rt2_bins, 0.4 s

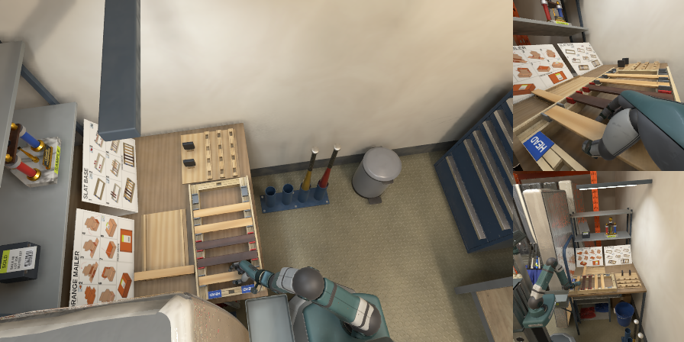R 315 468 49, -16 74 -65, 98 22 2, 24, tips 15 20 124, 15 74 125, 7 45 63. Base. Camera 97 343 1640, 40 -3 -91, -16 -99 -3

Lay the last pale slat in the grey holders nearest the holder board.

0 128 128 130 128 128 129 179 128 127 128 128 129 128 128 127 133 128 128 128
